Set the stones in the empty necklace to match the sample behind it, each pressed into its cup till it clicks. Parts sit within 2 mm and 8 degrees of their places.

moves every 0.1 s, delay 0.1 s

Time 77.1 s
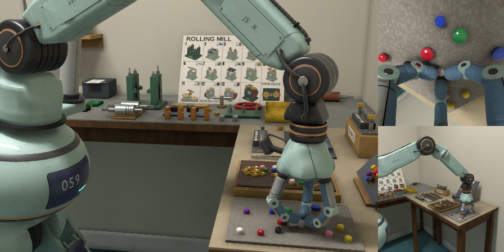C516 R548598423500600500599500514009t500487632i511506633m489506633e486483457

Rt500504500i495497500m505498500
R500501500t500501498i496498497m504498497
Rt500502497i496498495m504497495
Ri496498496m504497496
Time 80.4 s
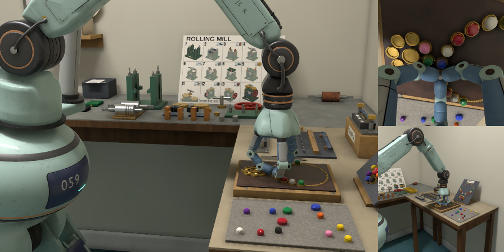C516 R545594474501600500591499458006t500488631i509505632m490505631e485468481

R500498500
R500497500
hold
hold
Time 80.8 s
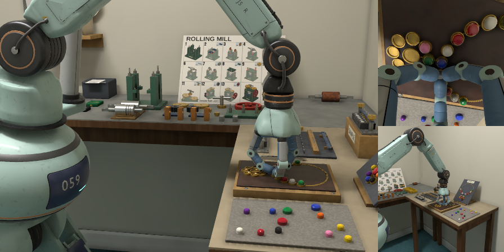C516 R545594474500600500591500458006t500488632i509505632m490505632e484468481

R500499500t500507495i490495492m510495492
Rt500500499i499500500m501500500
Rt500498500i502501500m498501500
R500497500t500495500i504502500m496502500
R500493500t500495500i506503500m495503500
R499490499m496503500
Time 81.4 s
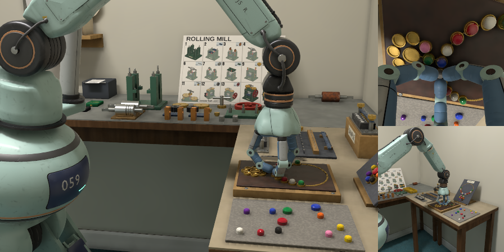C516 R545593474500600500591500458012t500485632i511506632m488506632e484467481

R497490492t500499500i503502500
R494492482
R491496470
R489499460
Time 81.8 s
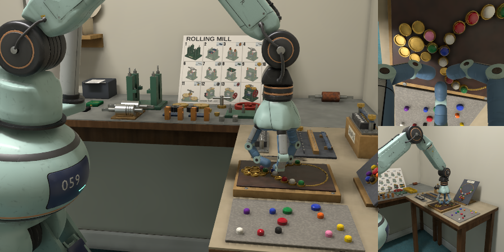C516 R543589468500600500591500458018t500483632i515508632m485508632e481465478

R487500454
R486500452
R486500451
R486500451
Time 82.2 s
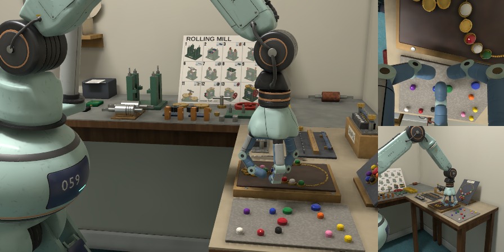C516 R538589448500600500591500458018t500483632i515509632m485508632e478465468

R486501451
R487503452
R488509457
R489515463
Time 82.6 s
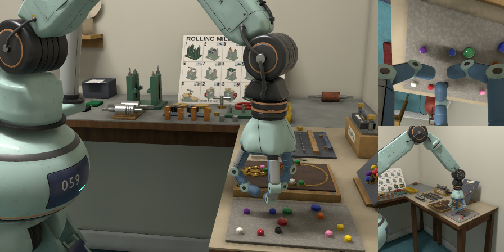C516 R532590426500600500591500458018t500483632i515509632m485508632e476469458

R493515474
R496513484
R498507493
R499502498
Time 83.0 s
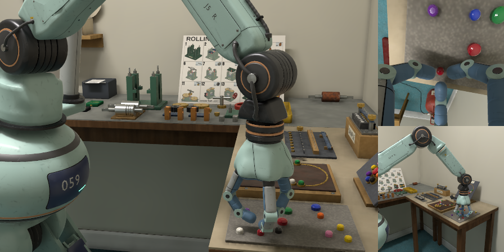C516 R529596416500600500591500458018t500483632i515509632m485508632e477473453

hold
hold
R501505501t500505500i496498500m504498500
R501509501
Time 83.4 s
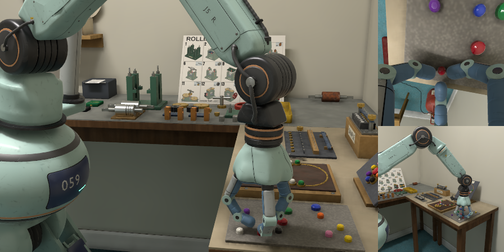C516 R529596416500600500591500458018t500483632i515509632m485508632e477473453

R501507500t500505500i496498500m504498500
Rt500504500i496498500m504498500
R500501500t500504500i496498500m504498500
Rt500499500i496498500m499500500
